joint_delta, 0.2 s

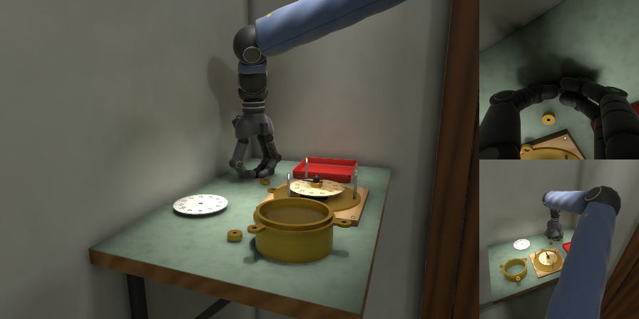R joints 116 4 -128 73 -63 35 -127, 912 36 2, 0 0 -100, 27 -96 0, 1, tips 0 -12 157, 15 11 160, -15 11 160. Torso joints 450. Base. Camera 41 374 279, 92 -31 -23, -33 -94 -3

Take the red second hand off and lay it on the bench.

R499498502500500500502508t500495500i500506500m500506500 B500500500
